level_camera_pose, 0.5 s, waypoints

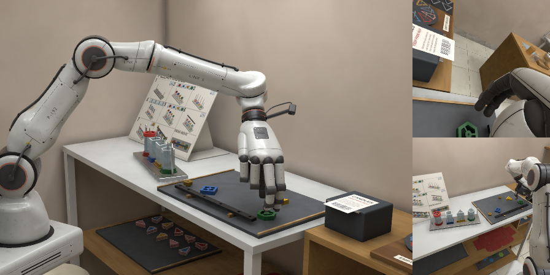R 157 486 1354, 0 100 0, 14 0 -99, 69, tips 21 21 177, 34 111 178, 9 112 178, -14 57 94, -30 56 85. Base. Camera 1350, 0 24 97, 100 0 0
R539622588500600500514500401069t500500500i500500500m500500500r500500500l500500500 B500500500

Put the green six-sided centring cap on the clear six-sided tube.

R539630588500600500514500401049t500508500i500487500m500488500r500501499 B500499500
